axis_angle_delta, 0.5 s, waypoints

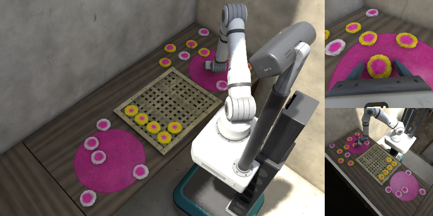R 422 -420 19, 46 -57 -68, -78 -62 0, 87. Base. Camera -155 822 1360, 36 -47 -80, -79 -62 1

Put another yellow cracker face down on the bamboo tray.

position: 0.0 0.0 0.0; gripper: 8.4
base: 0.0 0.0 0.0
